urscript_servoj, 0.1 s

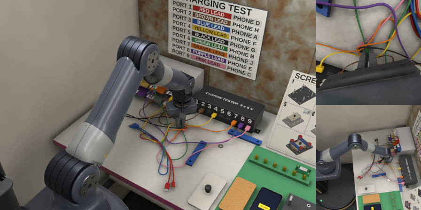R joints 1 60 69 6 47 -54, 622 7 13, 8 7 -99, -76 65 -1, 7. Torso joints 505. Base. Camera -325 -537 980, 65 44 -62, 55 -83 -2
servoj([0.0175, 1.0425, 1.1986, 0.1032, 0.8275, -0.9473])
rq_move(238)
set_torso([0.505])
set_base([0.000, 0.000, 0.0000])

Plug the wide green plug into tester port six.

servoj([0.0161, 1.0484, 1.1984, 0.1078, 0.8316, -0.9494])
rq_move(255)
set_base([0.000, 0.000, 0.0002])
